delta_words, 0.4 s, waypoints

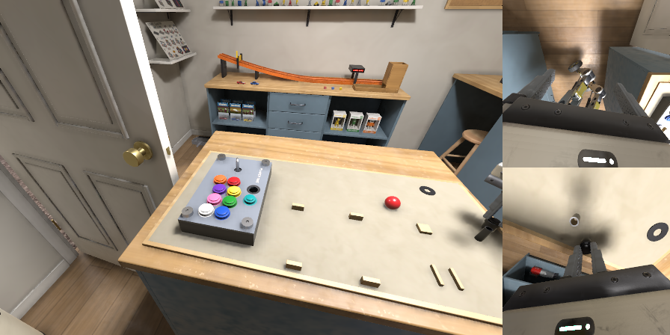R 553 370 315, 0 100 0, -44 0 90, 17. L -409 225 -10, 0 100 0, 42 0 91, 110. Base. Camera 419, 0 59 81, 100 0 0

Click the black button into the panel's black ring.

R up 9 tipaway 0 close 5 L right 0 B500500500
